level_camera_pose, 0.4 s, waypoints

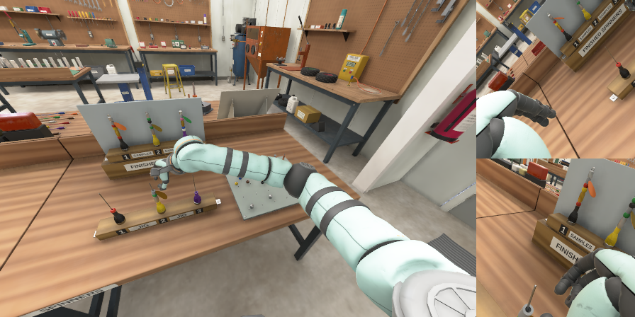R -235 395 338, -37 90 -24, -61 -4 79, 14, tips 14 20 91, 14 58 91, 5 37 62. L -457 232 -2, 0 100 0, 34 0 -94, 81, tips 13 10 103, 18 -89 104, 3 -90 105. Base. Head -20 32. Camera 550, 3 63 77, 100 -5 0
R441599335463590476439496579014t500500500i500500500m500500500 L386558249500600500534500406081t500500500i500500500m500500500 B500500500 E500500

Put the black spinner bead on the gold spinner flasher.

R461591343464590474436496576014i501500500
